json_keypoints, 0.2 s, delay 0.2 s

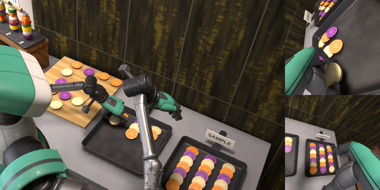R 436 -156 396, 0 0 -100, 100 0 0, 96, tips 15 -12 123, 21 106 124, 4 106 125, -13 107 122, -28 104 102. L 488 173 38, 17 11 -98, -66 75 -3, 31, tips 16 -15 111, 16 -77 110, 6 -45 63, -10 -43 56, -22 -42 51. Base. Camera -120 -788 1278, 44 58 -68, 85 -52 10
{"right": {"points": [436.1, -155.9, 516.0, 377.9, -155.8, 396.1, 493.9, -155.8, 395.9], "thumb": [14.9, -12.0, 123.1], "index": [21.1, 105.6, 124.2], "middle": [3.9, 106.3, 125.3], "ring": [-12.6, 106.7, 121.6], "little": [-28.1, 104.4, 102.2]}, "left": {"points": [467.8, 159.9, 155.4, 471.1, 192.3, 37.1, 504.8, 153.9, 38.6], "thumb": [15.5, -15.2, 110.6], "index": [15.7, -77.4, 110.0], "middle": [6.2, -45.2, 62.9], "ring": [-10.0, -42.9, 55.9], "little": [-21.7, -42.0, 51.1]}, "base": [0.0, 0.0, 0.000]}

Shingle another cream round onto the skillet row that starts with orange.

{"right": {"points": [436.1, -155.5, 516.0, 377.9, -155.4, 396.1, 493.9, -155.4, 395.9]}, "left": {"points": [457.0, 142.0, 124.6, 470.8, 172.4, 7.9, 494.6, 145.1, 9.2], "thumb": [15.5, -17.2, 110.6], "index": [15.7, -76.4, 110.0], "middle": [6.3, -44.5, 62.8], "ring": [-10.1, -43.2, 55.7], "little": [-21.1, -41.1, 51.7]}}
